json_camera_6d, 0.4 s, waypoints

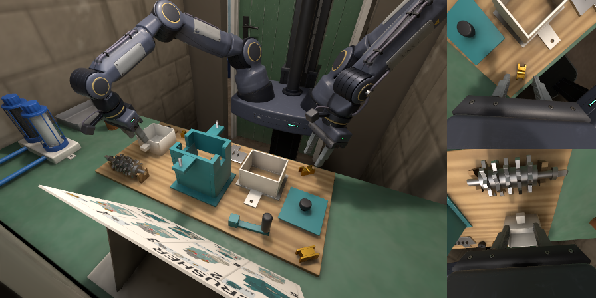R -285 -41 706, 18 53 83, -89 -28 37, 50. L 274 22 645, -17 78 60, -26 -63 73, 48. Camera 513, -2 -77 -63
{"right": {"position": [-0.285, -0.041, 0.706], "rotation": [-0.426, 0.800, -0.424, -0.887, -0.277, 0.369], "gripper": 0.050}, "left": {"position": [0.274, 0.022, 0.645], "rotation": [-0.951, 0.028, -0.309, -0.258, -0.628, 0.735], "gripper": 0.048}}

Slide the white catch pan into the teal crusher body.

{"right": {"position": [-0.285, -0.039, 0.707], "rotation": [-0.429, 0.797, -0.425, -0.886, -0.279, 0.370], "gripper": 0.050}, "left": {"position": [0.272, 0.033, 0.657], "rotation": [-0.968, 0.012, -0.252, -0.205, -0.617, 0.759], "gripper": 0.048}}
